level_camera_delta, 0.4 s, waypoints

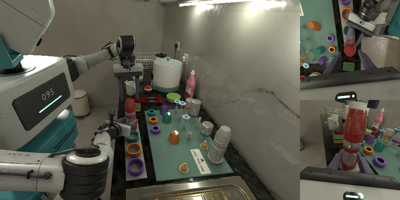R -94 532 669, 31 37 87, 94 1 -34, 54. L -95 379 668, 0 100 1, -97 0 -22, 66. Base. Camera 589, 1 51 86, 100 -3 0

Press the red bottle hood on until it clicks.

R500501500500500500490 L500500500500500500460 B500500500
